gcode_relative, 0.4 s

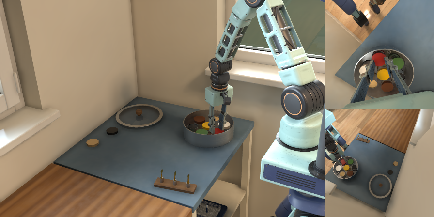R 401 -167 70, 6 -3 -100, 47 88 0, 35. Base. Camera -253 1245 990, 48 -74 -47, -85 -52 -5

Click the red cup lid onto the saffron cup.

G91 G1 X9.2 Y1.9 Z25.5 A-0.2 B-0.5 C0.5 S41.2
